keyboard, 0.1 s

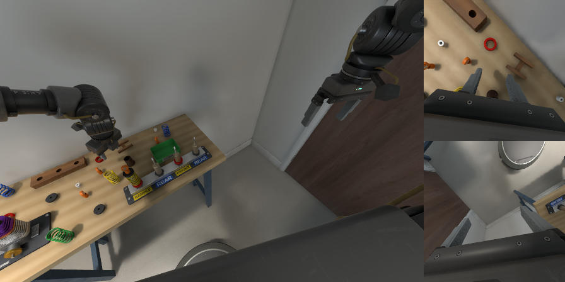R 328 279 335, 0 100 0, -97 0 -23, 110. L -440 505 387, -36 92 15, 38 0 92, 54. Base. Camera 583, 0 75 66, 100 0 0

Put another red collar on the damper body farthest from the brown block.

L> a18 f7 w2
